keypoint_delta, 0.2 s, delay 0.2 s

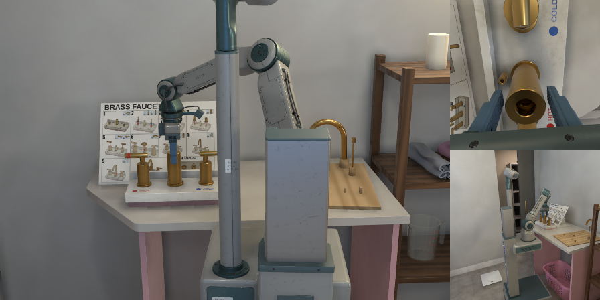R -176 563 1757, 0 100 0, 8 0 -100, 57. Base. Camera 706, -1 29 96, 100 2 0

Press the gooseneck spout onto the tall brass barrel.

R516457507513500483515499517 B500500501
